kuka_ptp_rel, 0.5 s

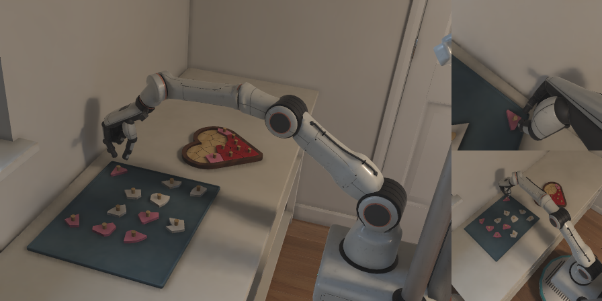R joints 8 53 45 -3 54 -33, 905 -73 856, 0 0 -100, 100 8 0, 5, tips 21 48 177, 22 86 179, 9 62 105, -14 57 94, -30 55 85. Torso joints 364. Base. Camera 159 1271 1775, 24 -83 -50, -95 -31 7

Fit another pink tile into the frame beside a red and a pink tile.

PTP_REL {A1 -0.74, A2 -0.24, A3 2.79, A4 0.81, A5 -3.14, A6 1.23}
GRIP(5.2)
